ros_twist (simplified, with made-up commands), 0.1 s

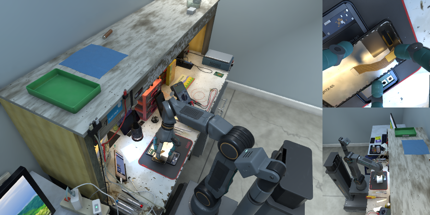R 336 -12 793, -1 31 -95, 85 51 16, 65, tips 0 -42 146, 30 18 145, -37 23 146. Camera 93 568 1689, 30 -67 -68, -89 -45 4

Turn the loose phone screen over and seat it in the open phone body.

twist: {linear: {x: 0.000, y: -0.001, z: -0.015}, angular: {x: 0.00, y: 0.00, z: 0.00}}
gripper: {position: 0.050}
thumb: {thumb_x: 0.000, thumb_y: 0.000, thumb_z: 0.000}
index: {index_x: 0.000, index_y: 0.000, index_z: 0.000}
middle: {middle_x: 0.000, middle_y: 0.000, middle_z: 0.000}
